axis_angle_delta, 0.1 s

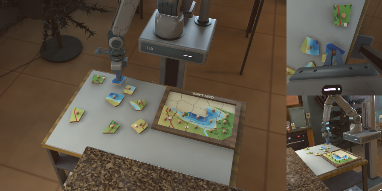R 381 -154 849, 0 0 -100, -96 -27 0, 11. Base. Camera 1380 306 1864, -66 -22 -72, -32 95 0

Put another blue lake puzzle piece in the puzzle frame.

position: 0.7 4.7 1.7; rotation: 0.00 0.00 1.00 12.0; gripper: 0.0
base: 0.0 0.0 0.0
